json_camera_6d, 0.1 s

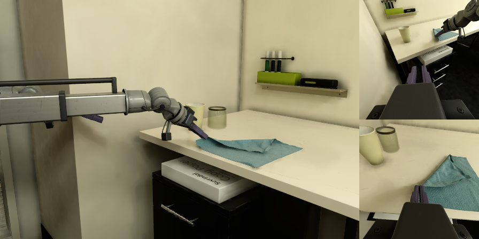R 82 56 1068, 60 48 64, 65 16 -74, 2. L -290 -1 1111, 89 35 30, 23 21 -95, 13. Camera 1068, 0 -98 -22
{"right": {"position": [0.082, 0.056, 1.068], "rotation": [0.458, -0.862, 0.216, 0.652, 0.161, -0.741], "gripper": 0.002}, "left": {"position": [-0.290, -0.001, 1.111], "rotation": [0.394, -0.913, -0.109, 0.235, 0.214, -0.948], "gripper": 0.013}}

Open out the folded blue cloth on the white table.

{"right": {"position": [0.079, 0.066, 1.075], "rotation": [0.493, -0.834, 0.248, 0.650, 0.163, -0.743], "gripper": 0.005}, "left": {"position": [-0.290, -0.001, 1.111], "rotation": [0.393, -0.913, -0.109, 0.235, 0.214, -0.948], "gripper": 0.013}}
